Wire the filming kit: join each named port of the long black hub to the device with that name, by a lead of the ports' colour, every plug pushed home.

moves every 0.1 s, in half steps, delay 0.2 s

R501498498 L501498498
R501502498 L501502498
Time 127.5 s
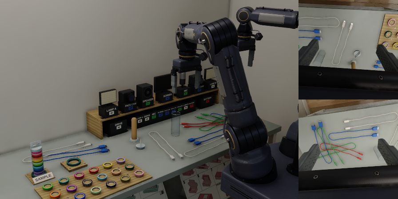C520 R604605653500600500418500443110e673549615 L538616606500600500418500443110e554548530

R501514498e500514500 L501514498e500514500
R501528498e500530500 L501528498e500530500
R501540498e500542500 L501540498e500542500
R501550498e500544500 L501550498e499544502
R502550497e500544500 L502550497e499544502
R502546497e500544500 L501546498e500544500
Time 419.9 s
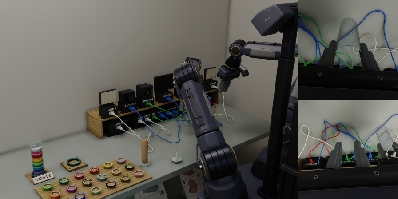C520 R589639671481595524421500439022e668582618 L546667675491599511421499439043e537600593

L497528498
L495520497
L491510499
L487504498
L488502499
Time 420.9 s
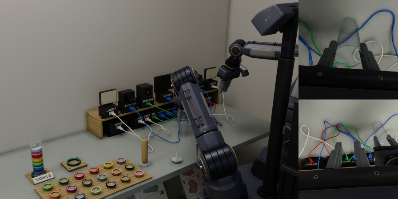C520 R589639671481595524421500439022e668582618 L543678676491599511421500439043e535602594

L499500497500500500523
hold
hold
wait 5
L499490497
L499478497
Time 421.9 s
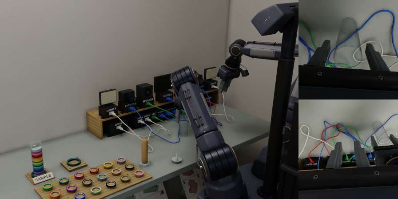C520 R589639671481595524421500439022e668582618 L543678676491599511421500439066e535602594

L501458498
L501440498
L500428493500502500500
L496424481500504500500
L492440455500512500500e483472454
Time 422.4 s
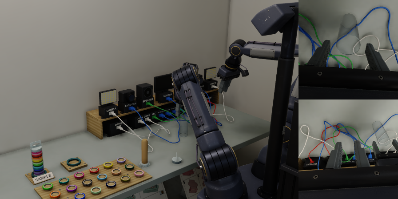C520 R589639671481595524421500439022e668582618 L543667675492599511421500439066e537599592

L486476422500522500500
L480500399500528500500
L479506386500530500500
L480506384500532500466
L480504384500532500500
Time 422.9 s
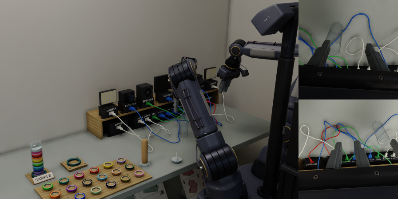C520 R589639671481595524421500439022e668582618 L540660656494599513410500456066e530589572

L480506384498532499500
L481516387498532499500
L482532393498534499500
L483552398499534502500
L487562413499530502500
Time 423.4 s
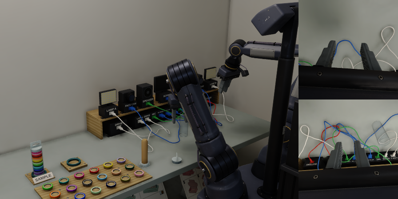C520 R589639671481595524421500439022e668582618 L534664627498599514401500484033e529583543

L490566430498526499500
L493556447498522499500
L495540462500516500500
L498520479500508500500
L500508490
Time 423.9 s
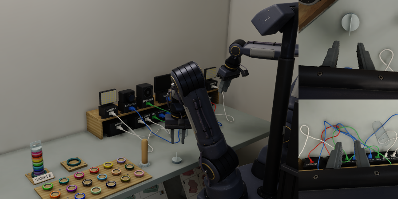C520 R589639671481595524421500439022e668582618 L532679610501599514400500506032e532582533

hold
hold
L500512500499500502500
L498528499
L498546499
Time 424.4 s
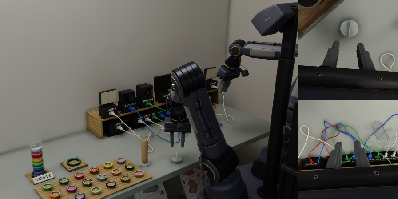C520 R589639671481595524421500439022e668582618 L531681609501599514400500508032e531583534

L498554499502500501497
L501550498
L501536498
L501520498
hold
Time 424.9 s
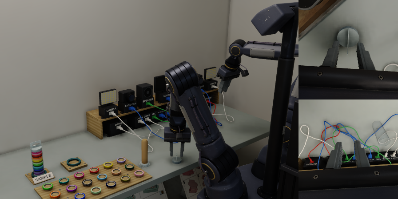C520 R589639671481595524421500439022e668582618 L531693609501599514400500508032e527584541

L501498498500500500497
hold
L501498498500500500497
hold
L501498498500500500497
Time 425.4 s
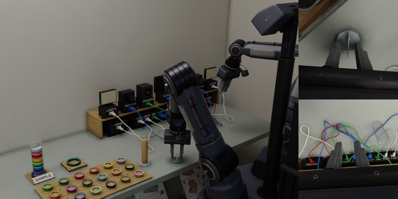C520 R589639671481595524421500439022e668582618 L531694609501599514400500508023e526585542

hold
L501498498500500500497
hold
L501500498500500500497
hold
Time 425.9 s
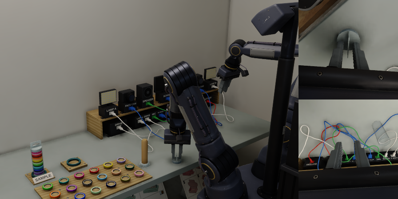C520 R589639671481595524421500439022e668582618 L531694609501599514400500508017e526585542

L501500498502500501497
L501498498
L501498498500500500497
hold
L500500500500500500497
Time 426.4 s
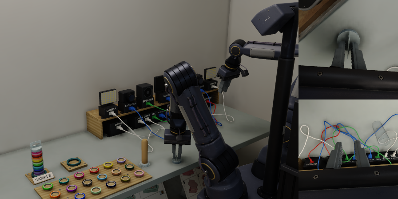C520 R589639671481595524421500439022e668582618 L531694609501599514400500508007e526584542

hold
L501498498
hold
hold
hold
hold
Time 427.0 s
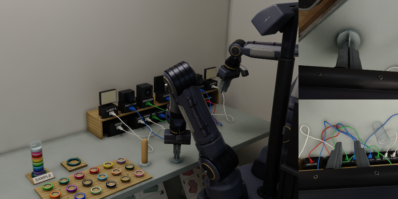C520 R589639671481595524421500439022e668582618 L531694609501599514400500508001e526585542

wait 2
L501484498
L501466498
L500444500
L496428502
L483418510
L468420522
